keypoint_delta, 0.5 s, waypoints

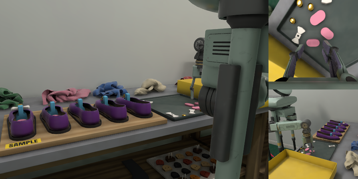R 328 245 1039, 0 100 0, -97 0 26, 59. Base. Camera 1131, 0 21 98, 100 -1 0

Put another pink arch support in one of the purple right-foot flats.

R500526500487501504513501496 B500500500
